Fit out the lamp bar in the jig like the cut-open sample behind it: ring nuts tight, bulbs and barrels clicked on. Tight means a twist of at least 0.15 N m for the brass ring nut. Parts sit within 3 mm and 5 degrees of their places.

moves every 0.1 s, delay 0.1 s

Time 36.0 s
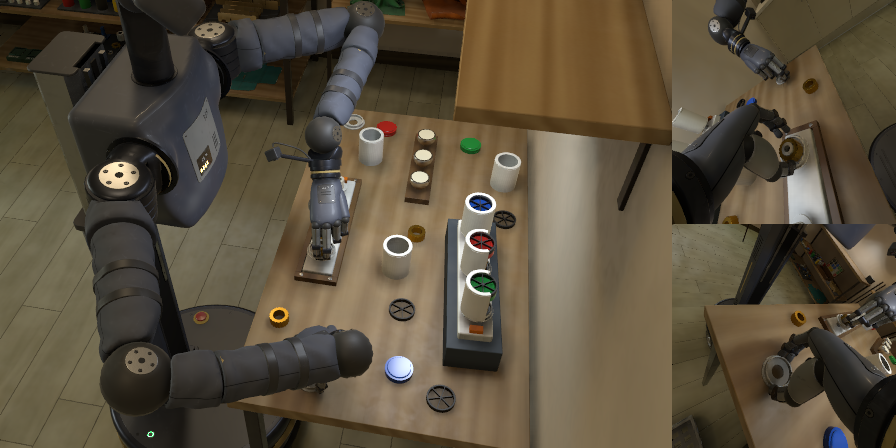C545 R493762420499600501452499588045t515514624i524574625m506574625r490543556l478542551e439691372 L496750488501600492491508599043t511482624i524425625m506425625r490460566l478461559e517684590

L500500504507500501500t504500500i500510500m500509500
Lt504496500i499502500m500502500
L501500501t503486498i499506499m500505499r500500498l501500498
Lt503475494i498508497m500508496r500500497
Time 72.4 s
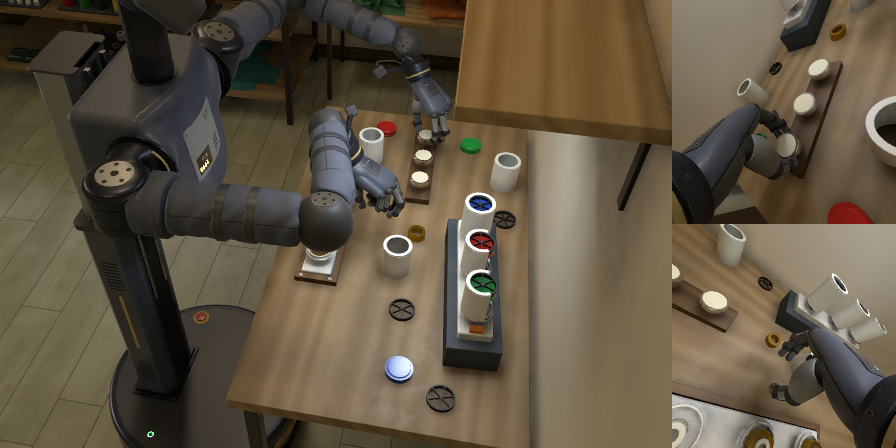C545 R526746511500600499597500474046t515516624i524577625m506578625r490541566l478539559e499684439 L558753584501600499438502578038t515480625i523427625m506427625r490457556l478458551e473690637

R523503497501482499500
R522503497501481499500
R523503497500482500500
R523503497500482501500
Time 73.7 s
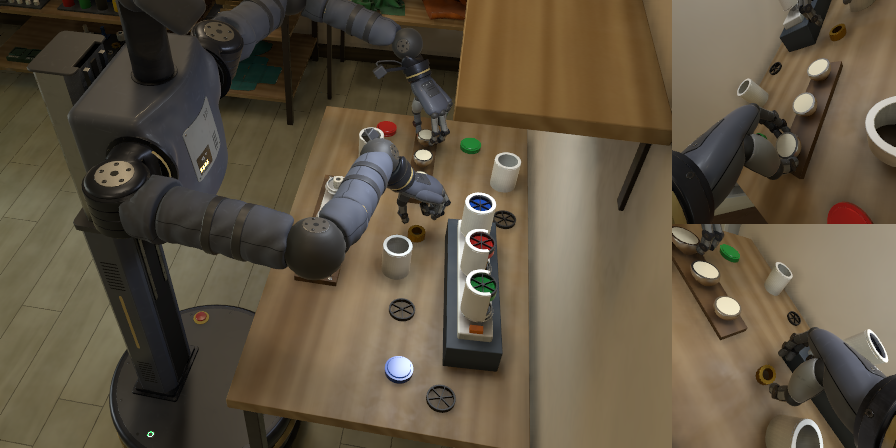C545 R547748509500600500595500532046t515516624i524577625m506578625r490541566l478539559e496685426 L558753584501600499438502578038t515480625i523427625m506427625r490457556l478458551e473690637

R500512501500500501500
R499523501
R499525501
R500521500
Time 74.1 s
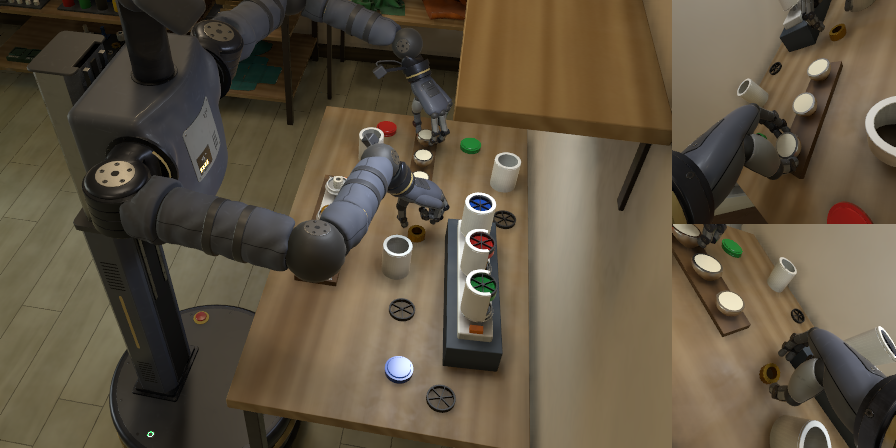C545 R547753509499600500595501532046t515516624i524577625m506578625r490541566l478539559e496688427 L558753584501600499438502578038t515480625i523427625m506427625r490457556l478458551e473690637

R500513500
R500507500t500504500i500497500m500496500
R500503500t500512500i500489500m500488500
R500502500i500489500m500488500
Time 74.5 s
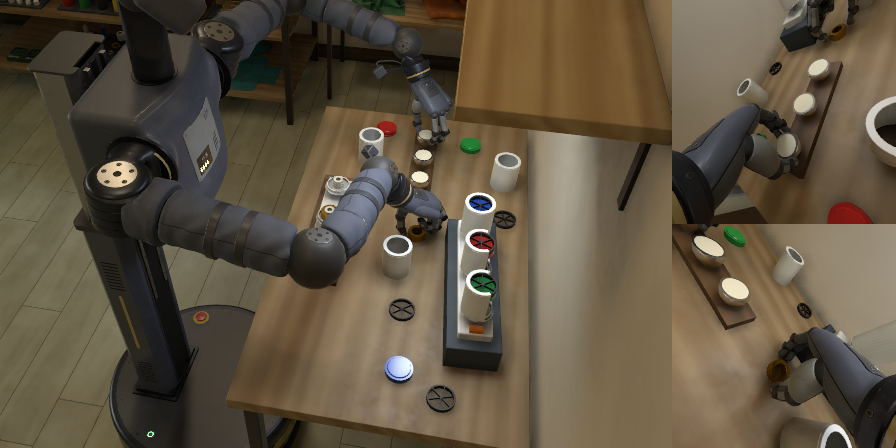C545 R547760509499600500595501532045t515517624i524576625m506577625r490541566l478539559e496692427 L558753584501600499438502578038t515480625i523427625m506427625r490457556l478458551e473690637

R500501500t500502500i500499500m500499499
Rt501505499i500501500m500500499r500500498l501500499
Rt501512497i499498499m500498498r500500497l501500497
R499499500i499496499m500495498
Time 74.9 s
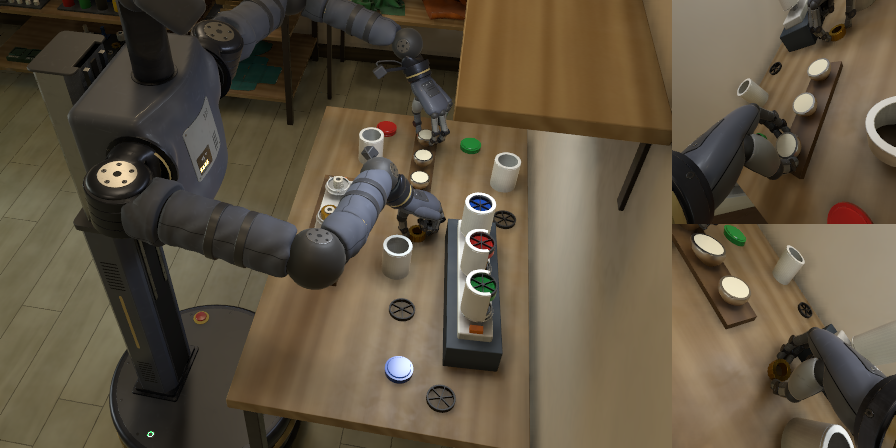C545 R547760509499600500595501532033t515523624i524571625m506571625r490541566l479539559e496693427 L558753584501600499438502578038t515480625i523427625m506427625r490457556l478458551e473690637

R498491501500499500500t501512498i499492499m500492498r500500497
R497483502t501511498r500500497l500500498e500487497
R492481506500498500500l500500498
R486484510500496500500t501513497r499500497l500501498
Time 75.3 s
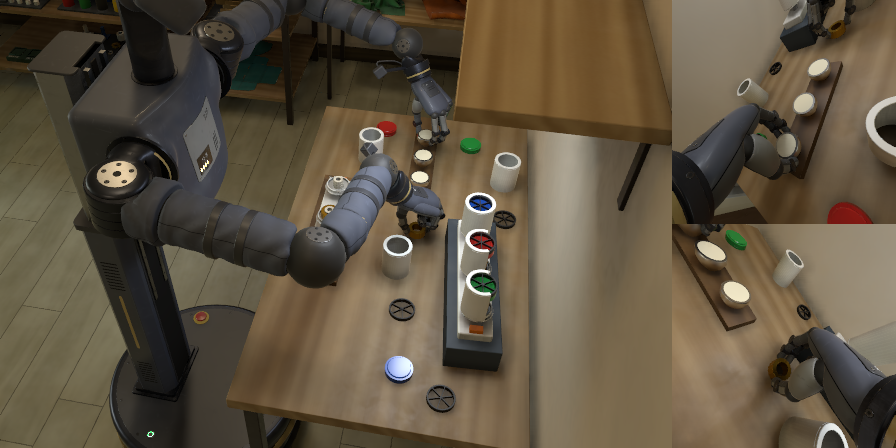C545 R546757509499600500594501533030t515525624i523569625m506570625r491541562l479540556e496690427 L558753584501600499438502578038t515480625i523427625m506427625r490457556l478458551e473690637

R476484517500494500500i499494498l500501498
R468482524500492500500r500501497l500501498
R462480529500491500500e504487511
R459479530500491500500r500501498l500501498e504485514
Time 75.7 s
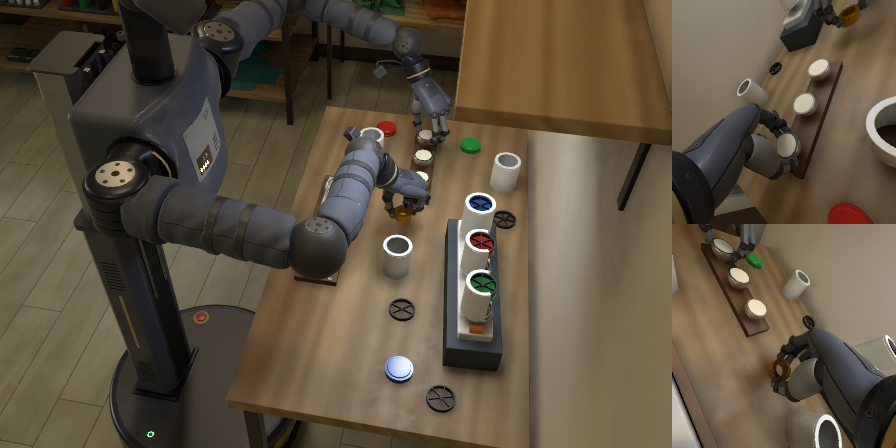C545 R537750516500600500591500540030t515525624i523569625m506570625r490541559l478541553e496687428 L558753584501600499438502578038t515480625i523427625m506427625r490457556l478458551e473690637

R458479530500490500500e504486516
R458480530500490501500e504488519
R459480530500490501500t500513497r500501499e504489521
R462480528500491500500e503488523
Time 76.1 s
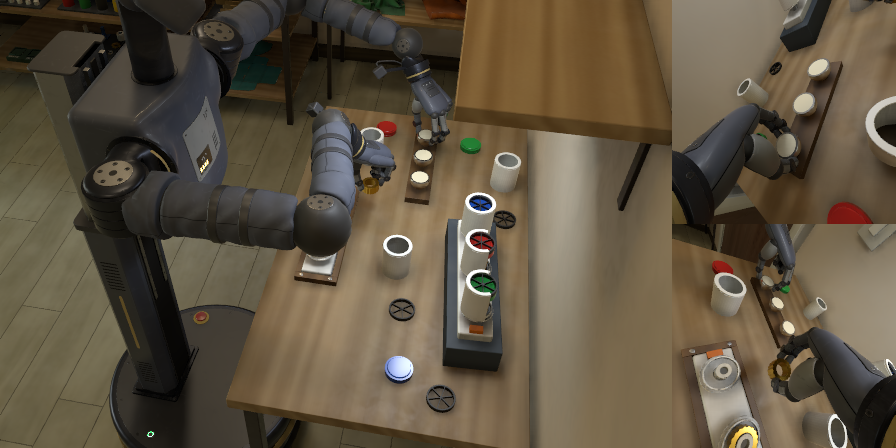C545 R519741529500600500585500553030t515525624i523569625m506570625r490542557l478542552e498681435 L558753584501600499438502578038t515480625i523427625m506427625r490457556l478458551e473690637

R469485522500493500500e502491520 Lt500485497
R478489515500495500500e502502513
R489494508e501505507
Re501505501
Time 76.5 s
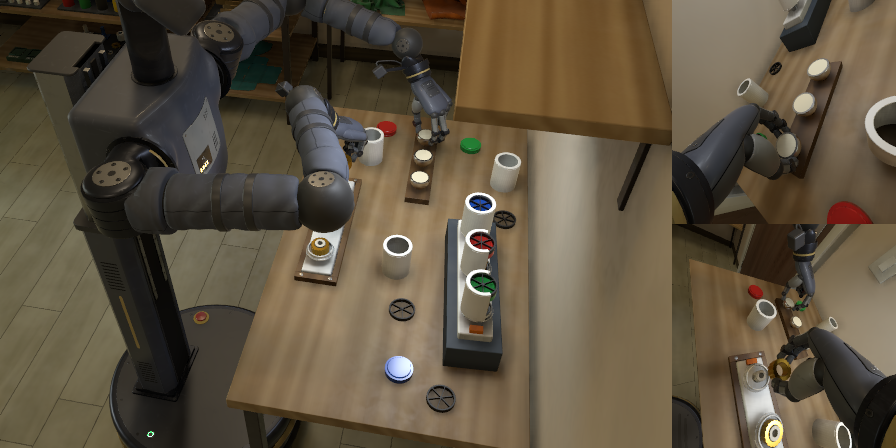C545 R505734539500600499579500562030t514525624i523569625m506570625r490542556l478542551e499678443 L557753584501600499438502578038t515480625i523427625m506427625r490457556l478458551e473690637

hold
hold
R498511499e501516499
R497520498e500528498 Le500503500
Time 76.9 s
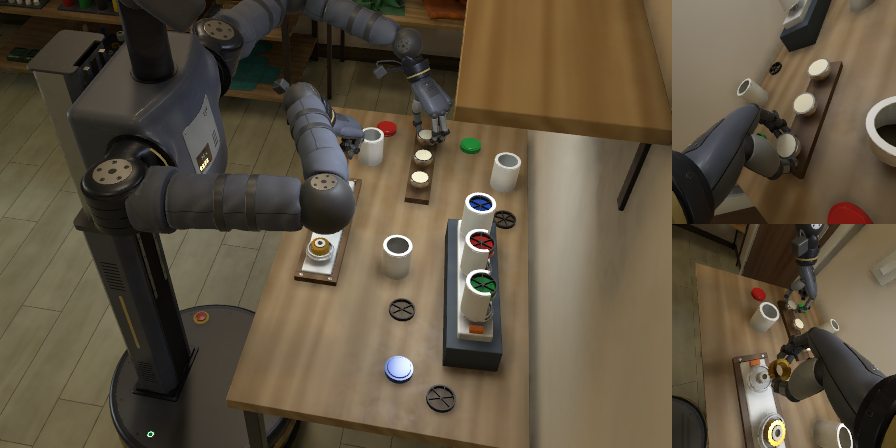C545 R504734539500600500578500562030t514525624i523569625m506570625r490542556l478542551e499679444 L558753584501600499437502578038t514480624i523427625m506427625r490457556l478458551e473689637

R498524498e499534498
R500521499e498532499
R500516500e498522499
R499513500
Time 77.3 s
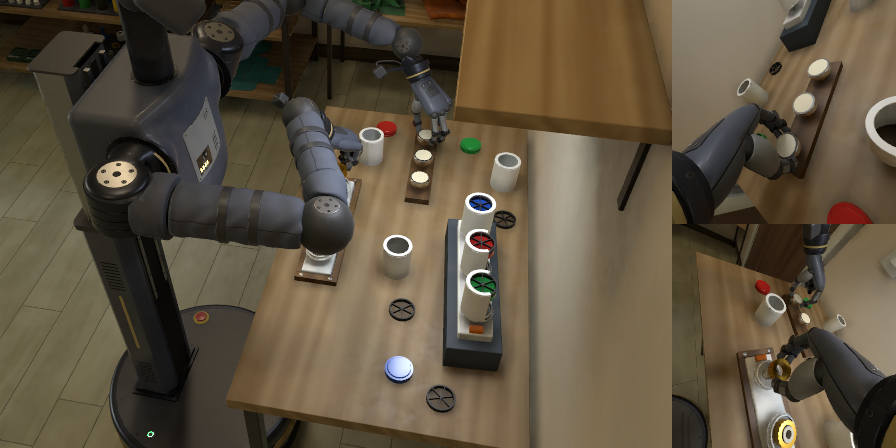C545 R504743539500600500578500562030t514525624i523569625m506570625r490542556l478542551e499692443 L558753584501600499438502578038t514480624i523427625m506427625r490457556l478458551e473690637

R499511500
R500510500
R500507500
R500505500500503500500
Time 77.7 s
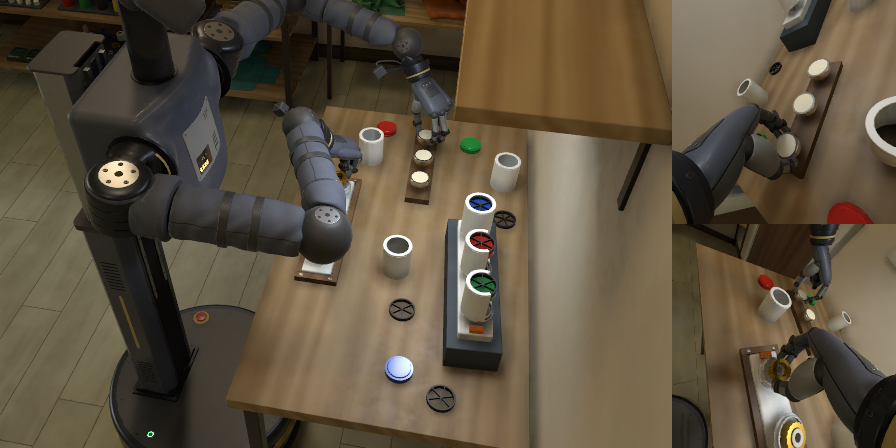C545 R504748539500600500578500562030t514525624i523569625m506570625r490542556l478542551e498696443 L558753584501600499438502578038t514480624i523427625m506427625r490457556l478458551e473690637

R500503500500522500500e499515517
R500501500500542500500
R500501500500553500500
R500501499499554500500e494515549
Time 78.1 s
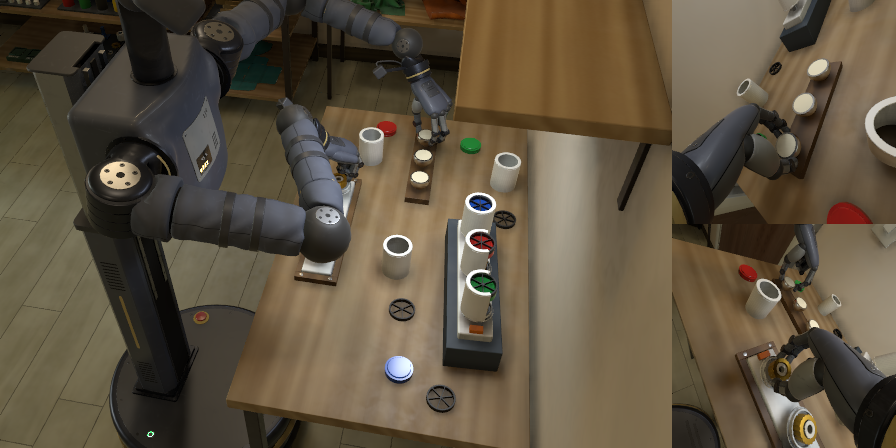C545 R504749539499600500593500536029t514525624i523569625m506570625r490542556l478542551e498701450 L557753584501600499438502578038t514480624i523427625m506427625r490457556l478458551e473690637

R499501499499537499500
hold
R499501498500503500500
hold
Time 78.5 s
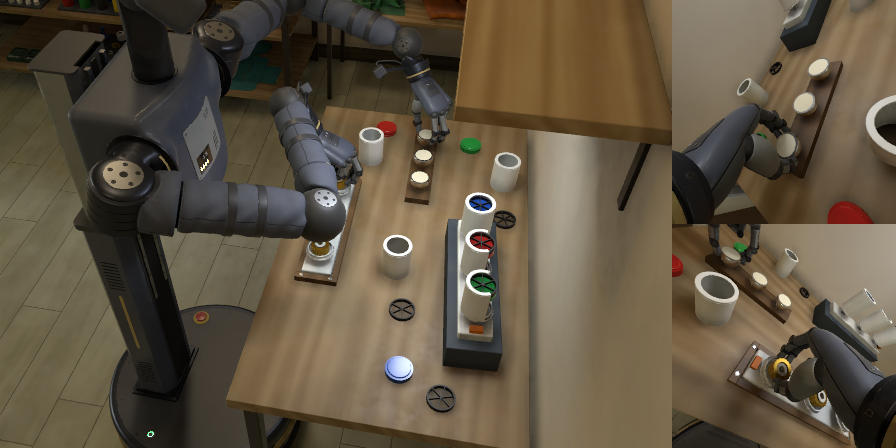C545 R504749539500600500599500485029t514525624i523569625m506570625r490542556l478542551e496706464 L558753584501600499438502578038t514480624i523427625m506427625r490457556l478458551e473690637

Rt501510498i500495499m500495499
R501500500499494499500t500504500i500498500m500498500
R503500502499487496500t500499500i500501500m500501500
R505499502500484495500t500498500i500502500m500502500
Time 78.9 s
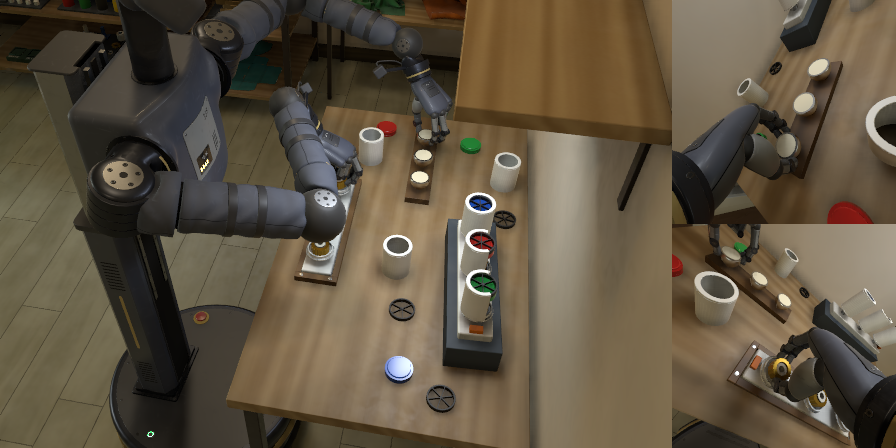C545 R504749539500600500599499487030t515525624i524569625m506570625r490542556l478542551e496705463 L558753584501600499438502578038t514480624i523427625m506427625r490457556l478458551e473690637

R506499503500483495500t500498500i500504500m500504500e502498487
R511500511501482496500t500498499i500505500m500504500e500505490
R516500518501481498500i500503500e498510494 Lt502485497
R522500515500481499500t499503499e498510490
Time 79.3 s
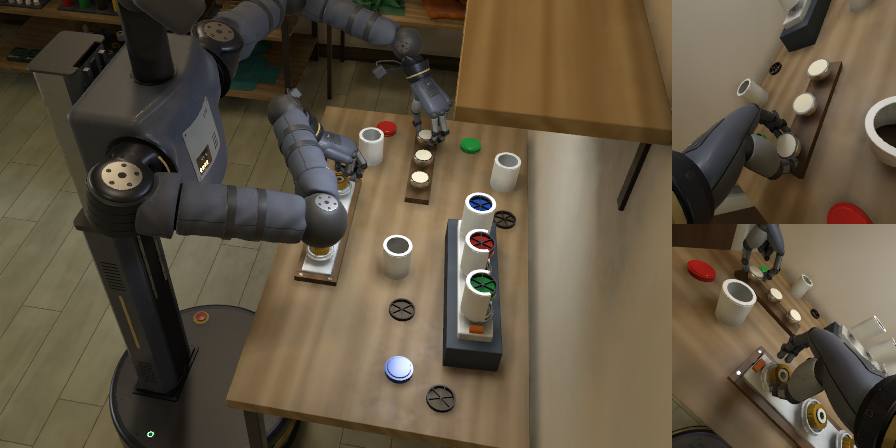C545 R506749542507600501599493512042t515517625i524572625m506574625r490542556l478542551e497705459 L557753584501600499438502578038t514480624i523427625m506427625r490457556l478458551e473690637

R525500506500480500500t498507499e499506482
R521500492500480500500e501499471
R513500481500480500500t495504500e501495463
R499501478501480500500t494500500e499496461
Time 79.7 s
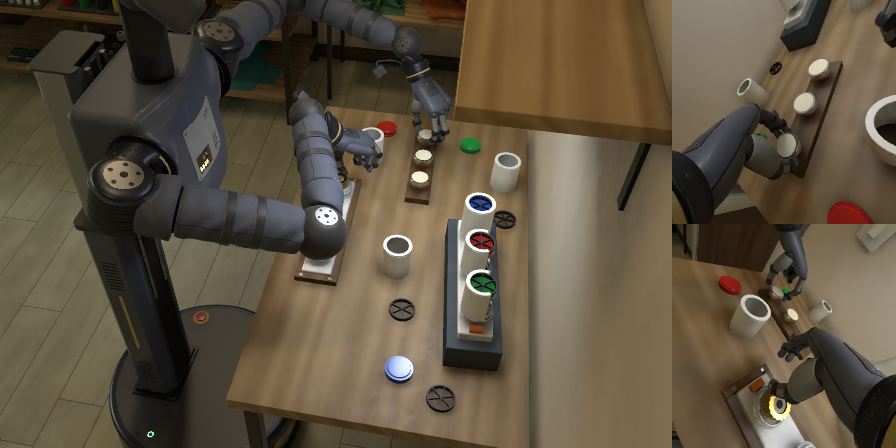C545 R515749546507600503591493540037t518523623i524574625m506575625r490542556l478542551e497707453 L558753584502600498437502578038t515480624i523427625m506427625r490457556l478458551e473690637

R486501480501480500500t495496501
R476501490500480500500t497494501
R472500502500480500500t500493501
R475500515500480500500t502496500
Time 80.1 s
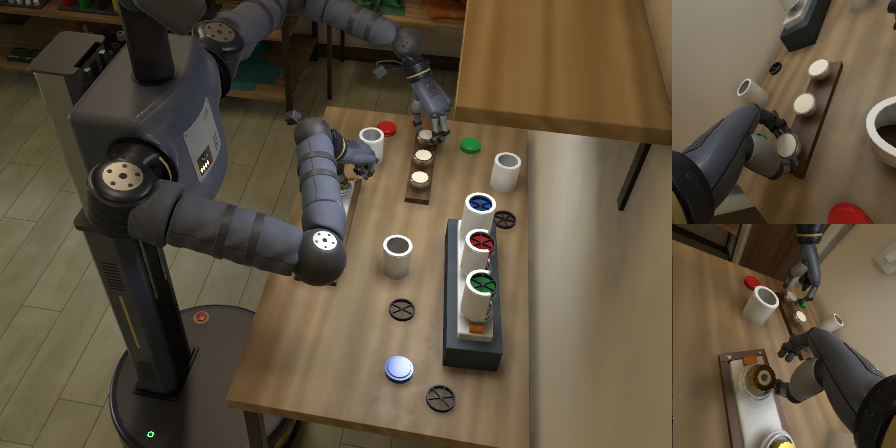C545 R511749538506600505576492564037t510523624i524574625m506575625r490542556l478542551e496705439 L558753584501600499438502578038t515480624i523427625m506427625r490457556l478458551e473690637

R482500524501481500500t505498500
R494500528501481500500t507502500
R507500527500481500500t506507500
R517500517500480500500t502510500
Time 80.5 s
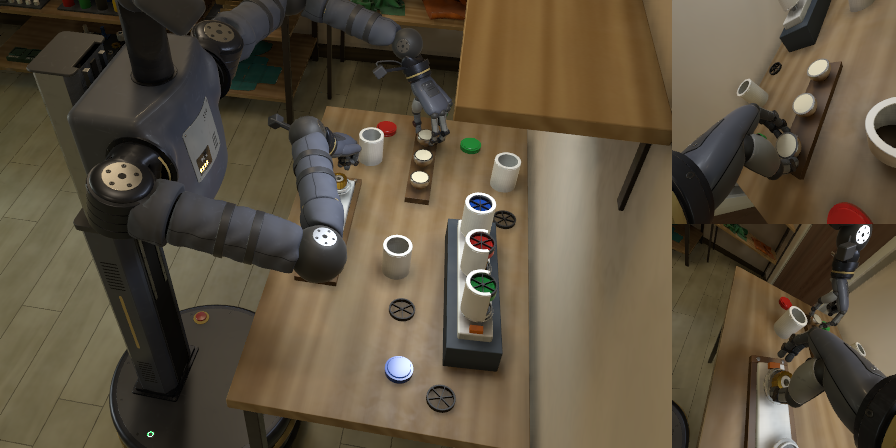C545 R503749546505600507555492583048t514511624i524574625m506575625r490542556l478542551e497705442 L557753584502600499438502578038t515480624i523427625m506427625r490457556l478458551e473690637

R523500505500480500500t498509500e500499499
R521500490501481500500t496506500e498503490
R513501479501481500500t494500500e497502481
R500501475500481500500t495495500
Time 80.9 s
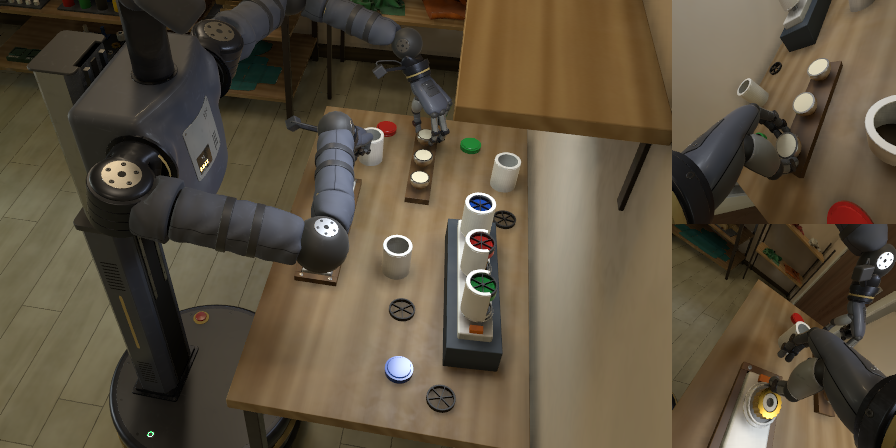C545 R509749550502600507528492596033t518527624i524574625m506575625r490542556l478542551e497703443 L557753584502600499437502578038t515480624i523427625m506427625r490457556l478458551e473690637

R488501477500481500500t497492501
R488501485500487500500t500490501
R493501494500495501500t503492501
Rt504495500
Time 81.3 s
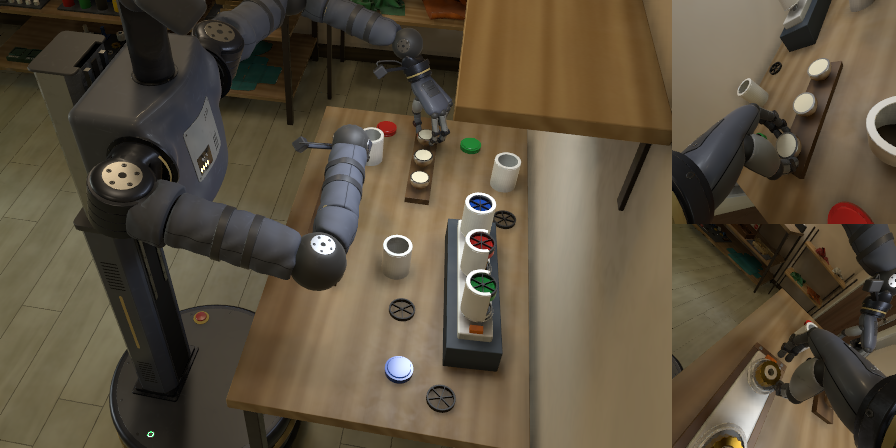C545 R508750541501600508504492600038t509521624i524574625m506575625r490542556l478542551e496703435 L558753584501600499438502578038t515480624i523427625m506427625r490457556l478458551e473690637

Rt505498500
Rt505500500
Rt505502500
Rt504503500
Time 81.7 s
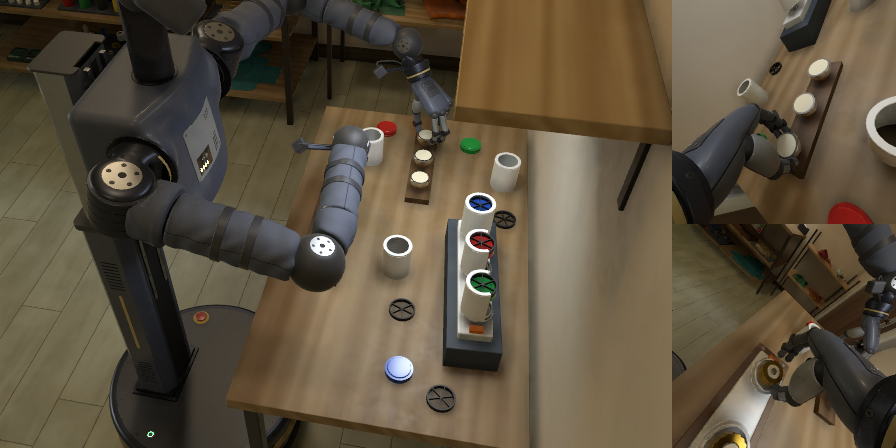C545 R507750541500600508503492600044t513516624i524574625m506575625r490542556l478542551e496703435 L558753584501600499438502578038t515480624i523427625m506427625r490457556l478458551e473690637

Rt503504500
Rt502505500
R500500501
R506500506500495500500t502506500 Lt500485497m501506499
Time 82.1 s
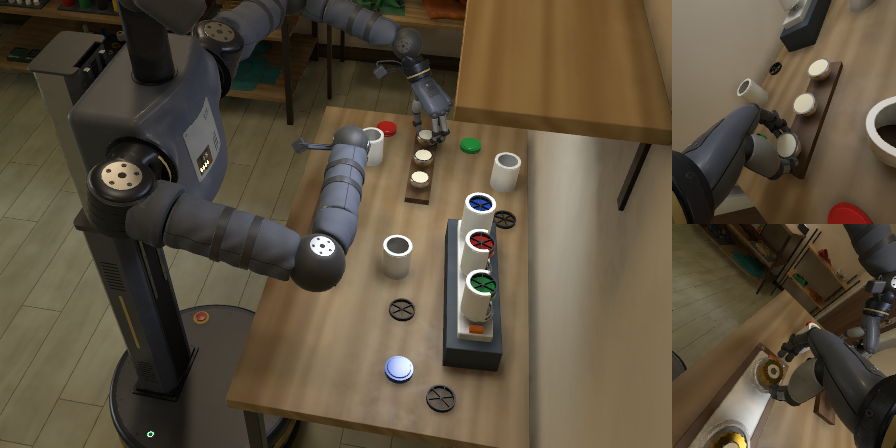C545 R507750541500600508503492600044t515516624i524574625m506575625r490542556l478542551e496703435 L558753584501600499438502578038t515480624i523427625m506427625r490457556l478458551e473690637

R513500514500487500500t502507500
R508500523500481500500t500508500
R494500529501480500500
R480500522501480500500
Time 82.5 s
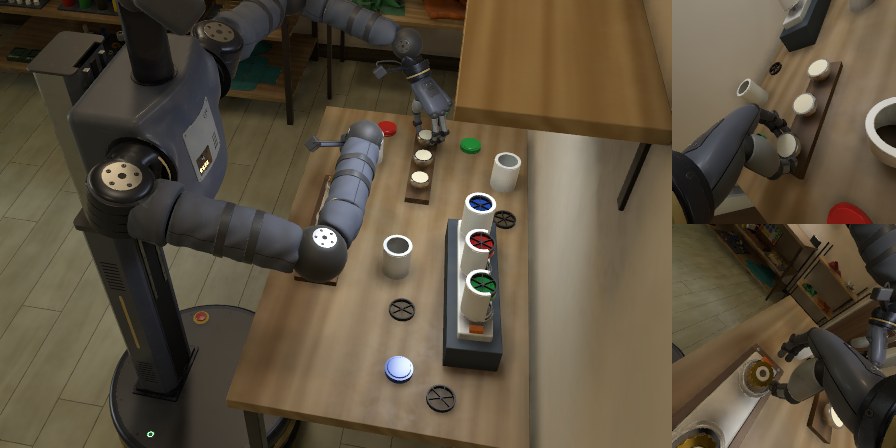C545 R510750546499600507487492599039t516521624i524574625m506575625r490542556l478542551e497704443 L558753584501600499438502578039t514480624i524427625m506427626r490457556l478458551e473690637

R471499510500481499500t499501500
R483500498500483499500t499497500r500500503l500499501
R504501490500486500500t499495500i500501500r500499504l501497503
R515500484500491501500r500497504l501498505
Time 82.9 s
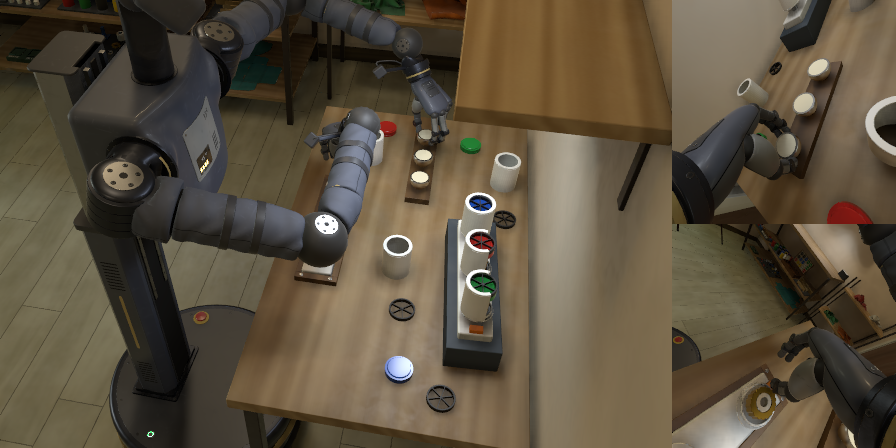C545 R501750552498600507460492591037t516523624i524574625m506575625r490542557l478541552e497707451 L557753584502600499438502578039t514480624i524427625m507427626r490457556l478458551e473690637

R514501477t500493500r500497504l500500504e500498486
R502501474t502492501r500499503l500500503
R490501476t503492501r500500502
R480501486t505496501
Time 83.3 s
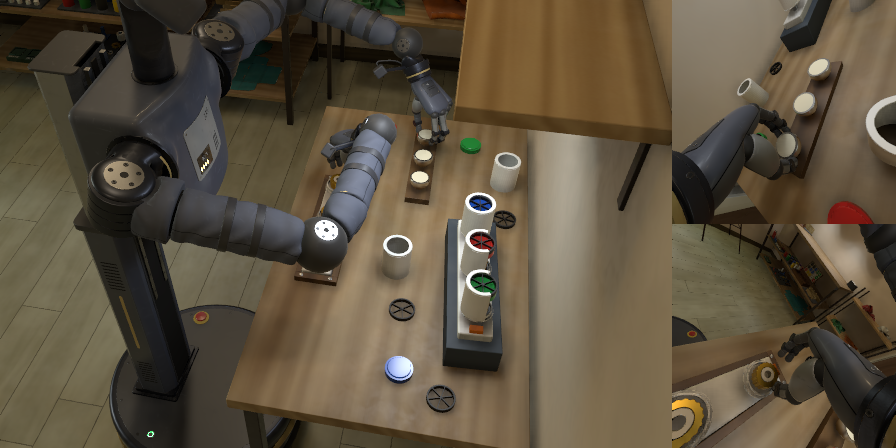C545 R506750544496600507453492588041t511519624i524575625m506575625r490539562l478540556e496707446 L558753584501600499438502578039t514480624i524427625m507427626r490457556l478458551e473690637

R475501497t506500500r500501501l500500501
R478500510t504503500
R485500521t502506500r500501501 Lt502485497m500507498
R497500525t499508500
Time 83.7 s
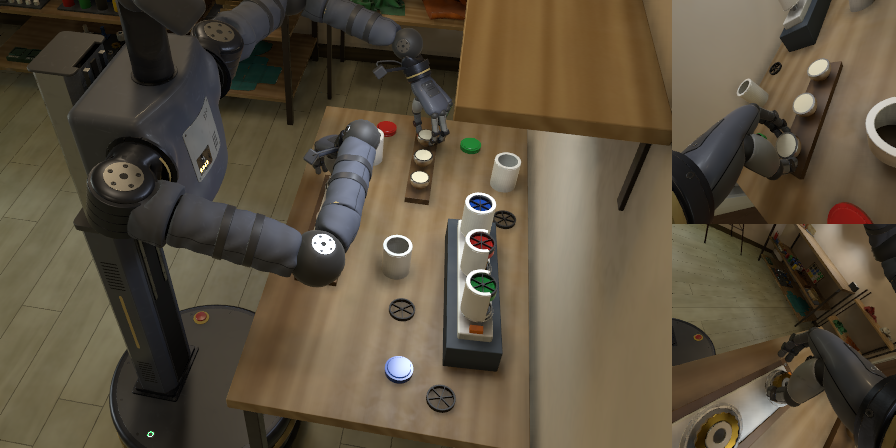C545 R497750541496600507453492588049t518511625i524575625m506575625r490540563l478539558e496708442 L558753584501600499438502578038t514480624i524427625m507427626r490457556l478458551e473690637

R510501524t495508500
R521501515t492505499e502496518
R527501504t493501500
R525501490t493497500
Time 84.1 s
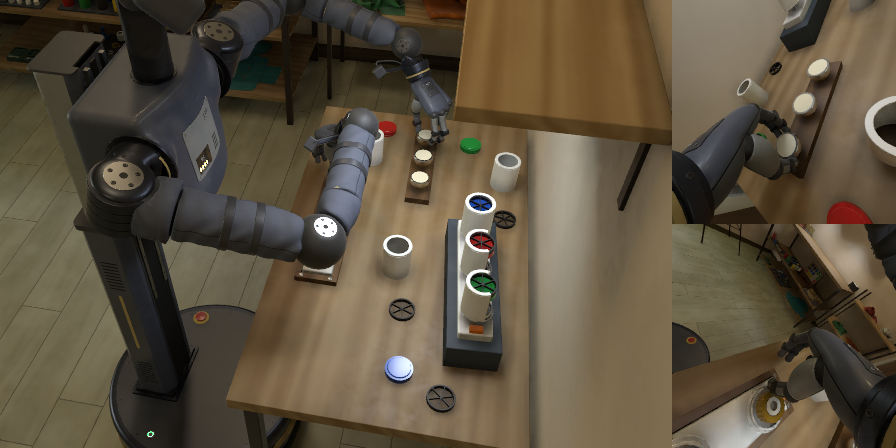C545 R498750551496600507453492588037t519523624i524575625m506575625r490541564l478539558e496707451 L557753584502600499438502578038t515480624i524427625m507427626r490457556l478458551e473690637

R518501480t495493501
R506501475t498491501
R494501475t501490501
R490501483t504492501
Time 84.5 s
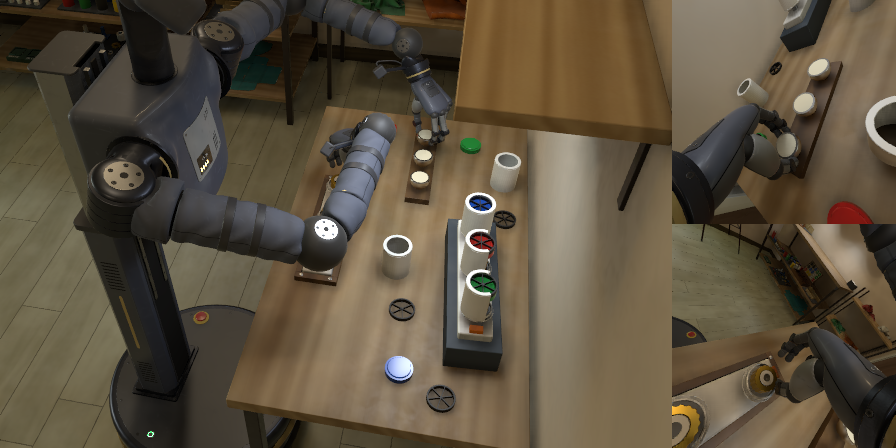C545 R506750545496600507453492588037t510523624i524575625m506575625r490541564l478539558e496707447 L558753584501600499438502578038t515480624i524427625m507427626r490457556l478458551e473690637

R494501492t507494501
Rt509497501
Rt507501500
Rt505502500
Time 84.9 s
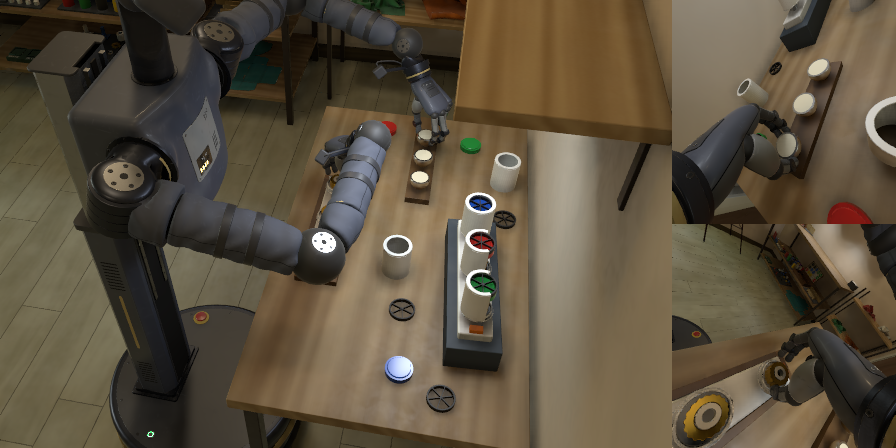C545 R503750540496600507453492588046t513514625i524575625m506575625r490541564l478539558e496708442 L558753584501600499438502578038t515480624i524427625m507427626r490457556l478458551e473690637

R505500503500504500500t503503500
R511499506500510500500t502503500
R504499503500509500500t500504500
R489500496t499505500e499497488
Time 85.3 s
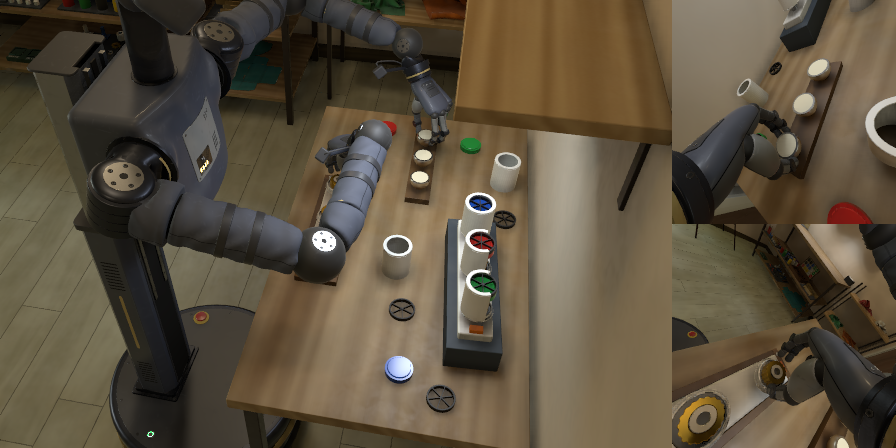C545 R505750541497600507459492591046t518514625i524575625m506575625r490541564l478539558e496707443 L558753584501600499438502578038t515480624i524427625m507427626r490457556l478458551e473690637

R477500496501501500500t499505499
R474500504t501506499
R480500515t501507499
R489501524500500500500t500510499
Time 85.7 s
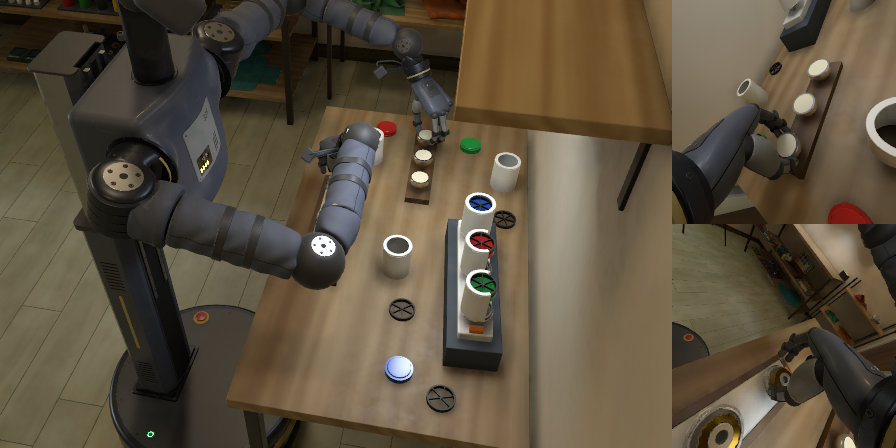C545 R499750541497600507463492592048t516512624i524575625m506575625r490541564l478539558e496707439 L558753584501600499438502578038t515480624i524427625m507427626r490457556l478458551e473690637

R502501525t497511499
R515501521t494508499
R522500510t495502500
R524500499t496499501
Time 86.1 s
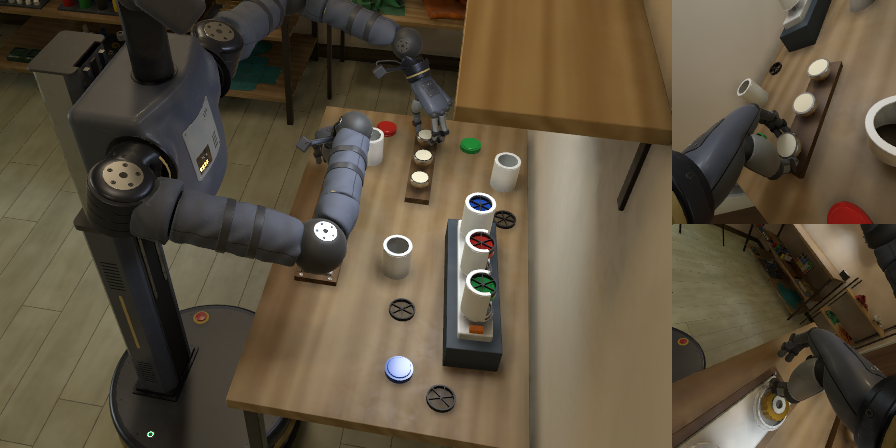C545 R498750550497600507463492593036t517524623i524575625m506575625r490541564l478539558e496707448 L557753584502600499438502578038t515480624i524427625m507427626r490457556l478458551e473690637

R520500488t497496501
R513501479t498493501e500497484
R501501475t500490501e499498477
R490501477t502490501
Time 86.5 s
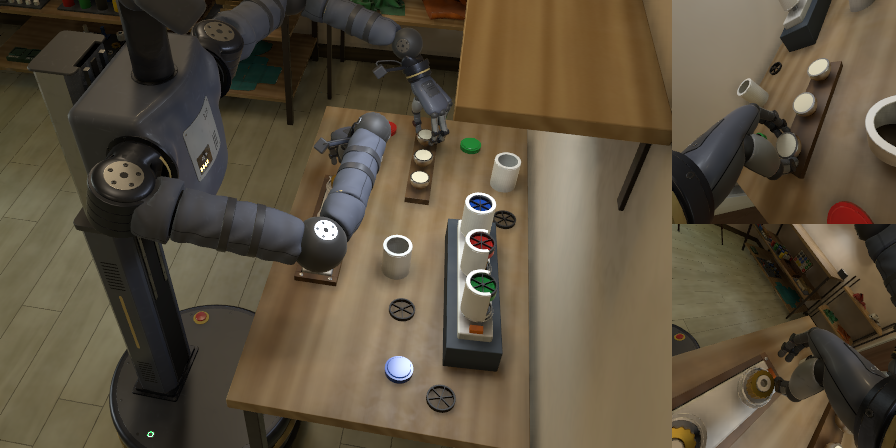C545 R507750547497600507463492592033t512527623i524575625m506575625r490541564l478539558e496707447 L558753584502600499438502578038t515480624i524427625m507427626r490457556l478458551e473690637

R487500485t504491501
Rt506494501
Rt508496501
Rt505500501
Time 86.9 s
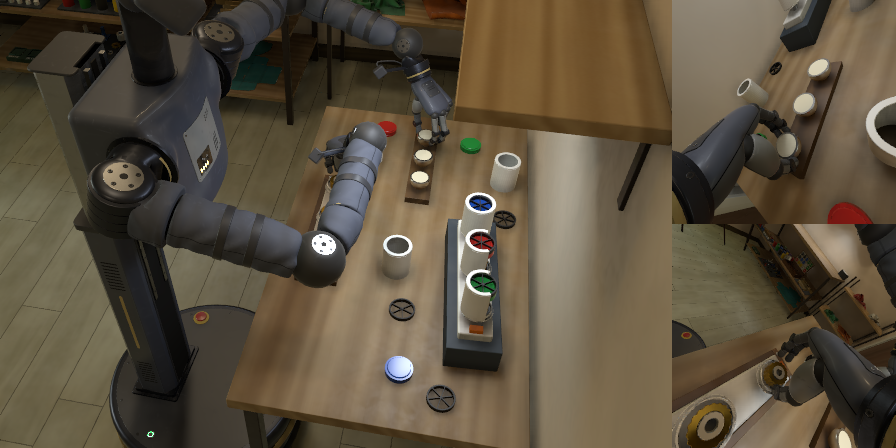C545 R504750540497600507463492592045t512515624i524575625m506575625r490541564l478539558e496707440 L558753584501600499438502578038t515480624i524427625m507427626r490457556l478458551e473690637

Rt504502501
R506501503500496500500t503503500
R515501508500490500500t502504500
R512501516500491500500t500504500
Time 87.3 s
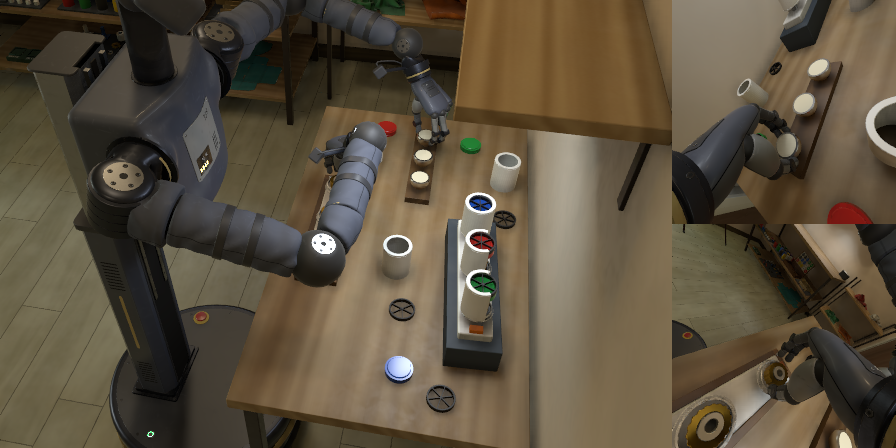C545 R504750541497600507461492592046t518514625i524575625m506575625r490541564l478539558e496707441 L557753584502600499438502578038t515480624i524427625m507427626r490457556l478458551e473690637

R501501523t498504500
R495500512
R495501493t500505499
R494500481t502505499
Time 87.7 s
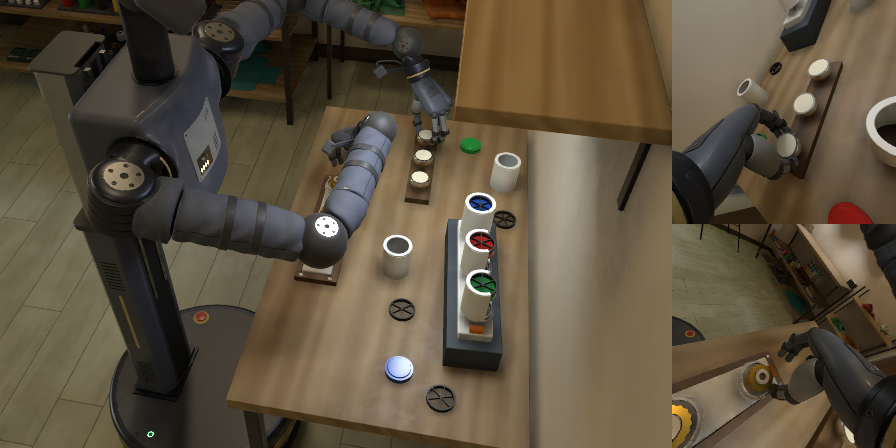C545 R507750547497600506453493588044t514516625i524575625m506575625r490541564l478539558e497707450 L558753584501600499438502578038t515480624i524427625m507427626r490457556l478458551e473690637

R489500481t504504499
R489500488t506504500e498500484
R493500495e500497493
Rt506505500
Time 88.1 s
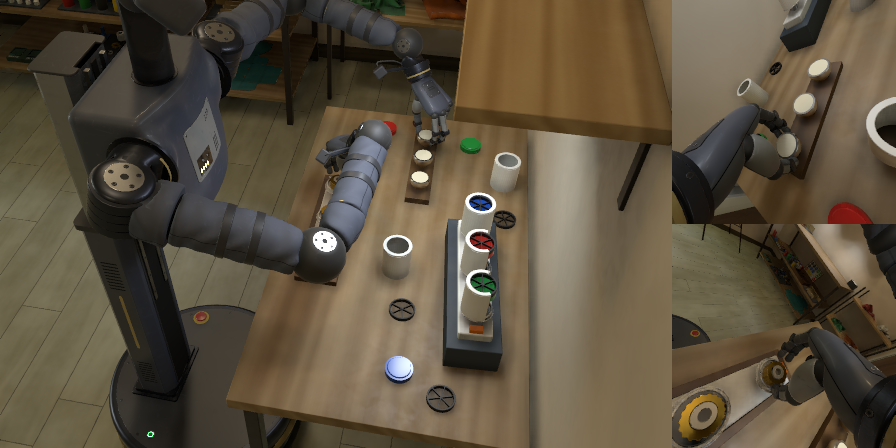C545 R504750541497600507453493588043t512517624i524575625m506575625r490541564l478539558e496708443 L558753584501600499438502578038t515480624i524427625m507427626r490457556l478458551e473690637

Rt505505500
hold
Rt505506499
hold
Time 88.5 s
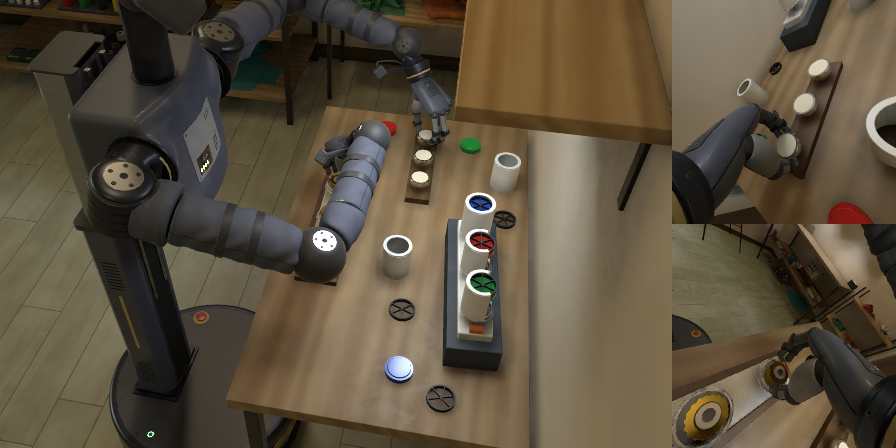C545 R504750540497600507453493588043t515517624i524575625m506575625r490541564l478539558e496707442 L558753584501600499438502578038t515480624i524427625m507427626r490457556l478458551e473690637

Rt504506499
Rt503507500
hold
R500500499497500499500
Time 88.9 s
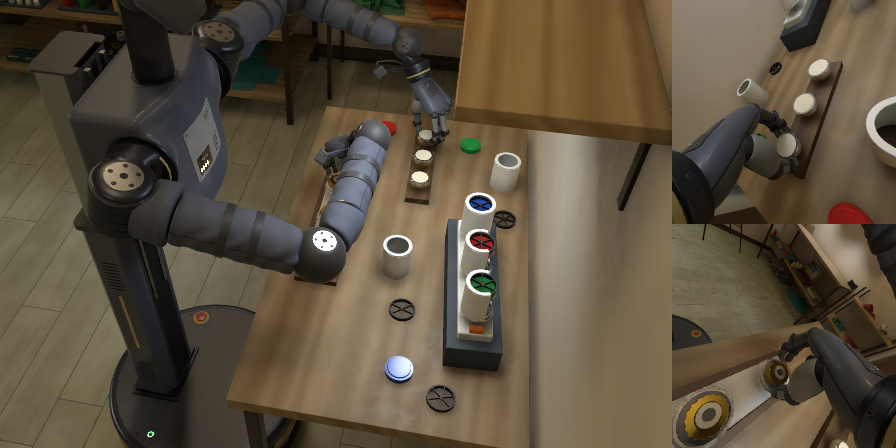C545 R504750540497600507453493588043t516517624i524575625m506575625r490541564l478539558e496707442 L558753584501600499438502578038t515480624i524427625m507427626r490457556l478458551e473690637

R501501497494500497500t501504500i500497500m500497500r500500502l501500502
R500501497495500497500t499500500i500490500m500495500
R500500497t498498500m500495500
Rt498497500i500496500m500499500
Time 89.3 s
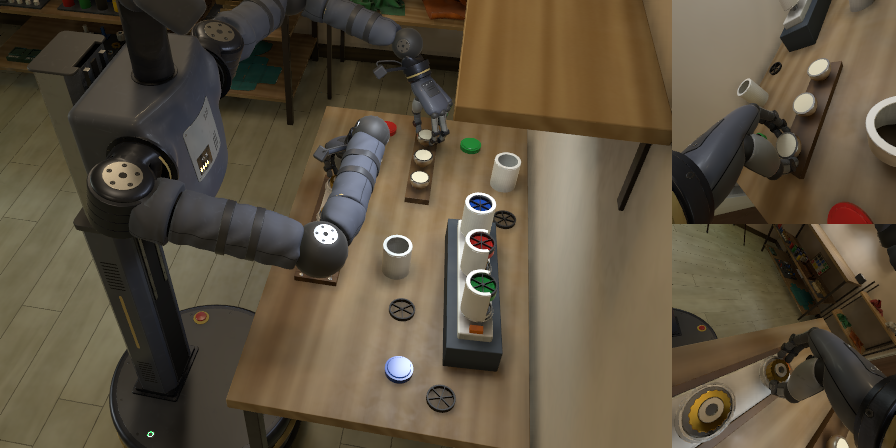C545 R504750539500600501453499588037t517520625i524571625m506572625r490541565l479539559e497704443 L558753584501600499438502578038t515480624i524427625m507427626r490457556l478458551e473690637

R501500498499502500500t499505499m500498499
R501500499499516500500t501517497i499494498m500493497r500500498l500500498 Lt502485497
R501500499500533500500t502527493i498488497m500487496r500500497l500500497
R500500498501542500500t503528492i498487496m499485495e497496478
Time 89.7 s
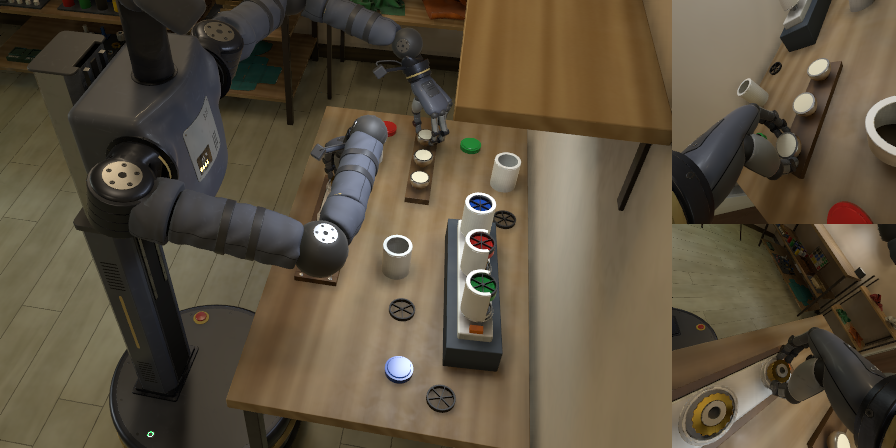C545 R504750539500600499461501592034t515522624i524568625m506572625r490541566l479539560e497704442 L558753584501600499438502578038t515480624i524427625m507427626r490457556l478458551e473690637

R500500499500543500500r500500497l501500497e495509485
R500500499500544500500r499500497e495515494
R501501499499546500500l501501498
R501500499500549500500r500500497l500500498
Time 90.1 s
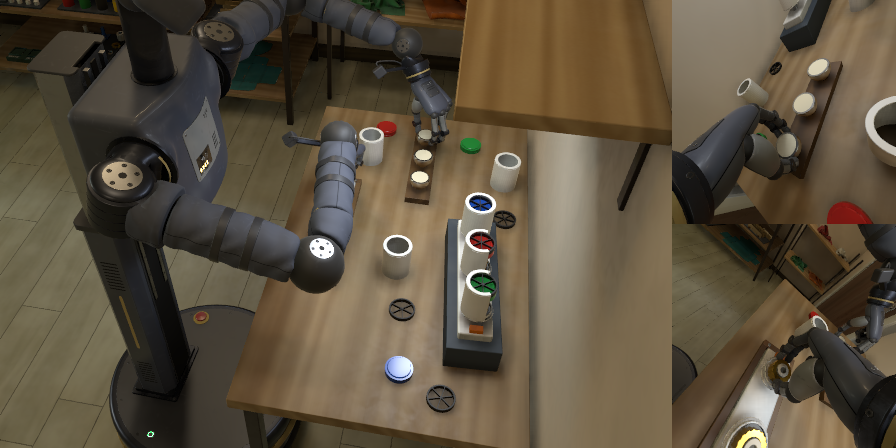C545 R504750539500600500522500598032t512524624i524569625m506573626r490541562l479539556e495706435 L557753584501600499438502578038t516480624i524427625m507427626r490457556l478458551e473690637

R501500499500552499500
R501500498499555499500r500501497l500500498
R500500499499556500500
R499500500499557500500e497511552
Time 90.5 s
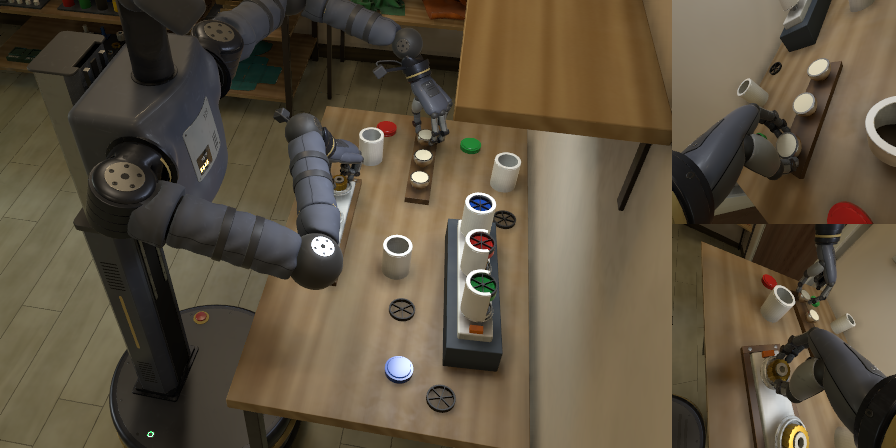C545 R504750539500600501582500557030t509525623i524567625m506573626r490541559l479540554e495712444 L558753584501600499438502578038t516480624i524427625m507427626r490457556l478458551e473690637

R498500500499548500500t507514497i498493498m500491497e500497545
R498499500499526500500t505501500i499500500m500499500r500499501l500500501
R499499500499501501500t506498501i499502500m500503500
R499499502500479501500t504496501i500503500m500506501
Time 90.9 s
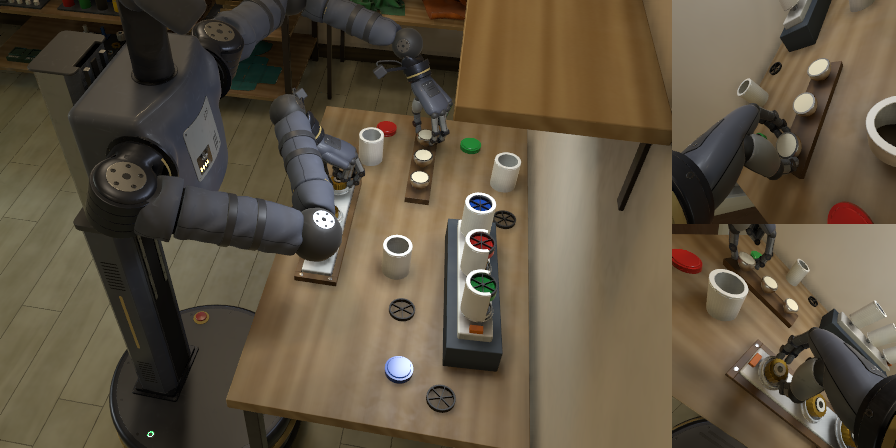C545 R504750538501600500600499498028t504526623i524567625m506571626r490541558l479540553e494713460 L558753584501600499438502578038t516480624i524427625m507427625r490457556l478458551e473690637

R499499502500465501500t504496500i500503500m500506500
R499500500499460501500t502497500i500502500m500502500e504487464
R499500499500460500500
R500500499500460500500t502498501i500502500r500500502l500500502
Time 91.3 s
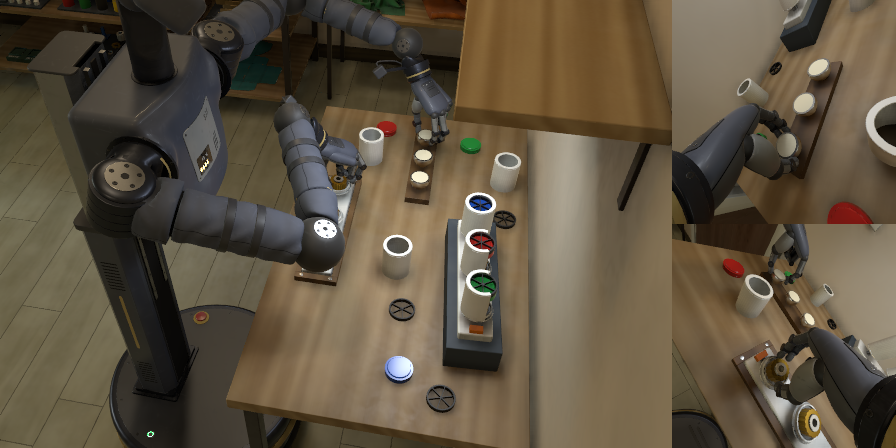C545 R504750539500600500592500539038t509521623i525571625m506577626r490540559l478540554e496709449 L558753584501600499438502578038t516480624i524427625m507427625r490457556l478458551e473690637

R500500500500467500500t506504501i499496500m501492499r500500507l501499506
R500500500501482500500m501488499
R500501500t504505500i499499500m500494499 Lt500485497i500507498
Rt502504500i500502500m500502500l500500501
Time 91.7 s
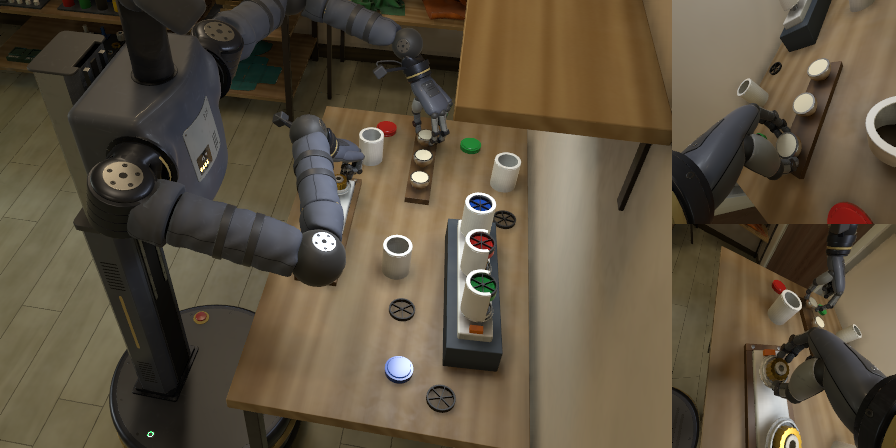C545 R504750539501600500566500575033t513523624i524571625m507571626r490540564l479539559e496706440 L558753584501600499437502578038t516480624i524427625m507427625r490457556l478458551e473690637

R499501499500509501500t501504499i500498500m500497499e501500506
R499501499500528501500t502514497i499491499m500491498r500500498l500501498
R500501500500535500500t502523493i498486497m499485495r500500497l501500497
R499501501500522500500t503525492i498485496l501500497
